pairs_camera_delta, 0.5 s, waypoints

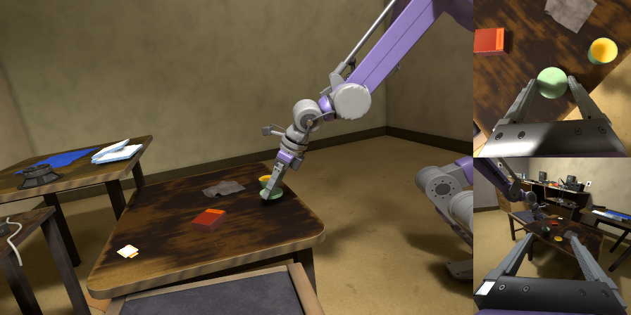R 359 -236 1030, -69 46 -56, -68 -16 71, 80. L 101 92 798, -31 81 50, 48 -32 82, 66. Camera 363, -16 -95 -27

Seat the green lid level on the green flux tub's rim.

R: position x=+0 y=+0 z=+0 | L: position x=+0 y=-47 z=+107 rotation rx=+1.6 ry=+10.4 rz=+2.8 grip=-5
